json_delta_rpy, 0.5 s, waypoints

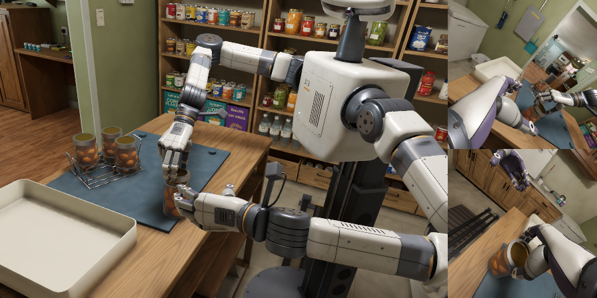R 523 27 149, 7 12 -99, 51 85 14, 66, tips 15 6 125, 24 86 125, 6 86 125, -10 42 56, -22 42 51. L 485 233 228, 0 -97 -26, -100 0 0, 96, tips 15 9 124, 21 -102 125, 4 -102 126, -13 -103 122, -27 -99 105. Base. Camera 612 801 623, -24 -86 -45, -97 23 8

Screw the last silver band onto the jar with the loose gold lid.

{"right": {"position": {"x": 0.5, "y": 1.9, "z": -8.0}, "rotation": {"roll": -6.7, "pitch": 4.1, "yaw": -0.3}, "grip": 0.54, "thumb": {"thumb_x": 1.2, "thumb_y": 21.0, "thumb_z": -1.7}, "index": {"index_x": -1.0, "index_y": -9.4, "index_z": -0.4}, "middle": {"middle_x": 0.1, "middle_y": -11.5, "middle_z": -2.0}, "ring": {"ring_x": -0.5, "ring_y": -0.5, "ring_z": 0.5}, "little": {"little_x": 0.7, "little_y": -0.9, "little_z": 0.6}}, "left": {"position": {"x": -0.2, "y": 0.3, "z": -0.5}, "rotation": {"roll": -0.1, "pitch": 0.0, "yaw": 0.3}, "thumb": {"thumb_x": 0.0, "thumb_y": 0.1, "thumb_z": 0.2}, "index": {"index_x": -0.1, "index_y": -0.8, "index_z": 0.1}, "middle": {"middle_x": 0.0, "middle_y": -0.2, "middle_z": 0.0}, "ring": {"ring_x": 0.0, "ring_y": 0.2, "ring_z": 0.0}, "little": {"little_x": -0.9, "little_y": -3.2, "little_z": -2.1}}, "base": {"forward": -0.2, "left": -0.2, "turn_left": 0.0}}
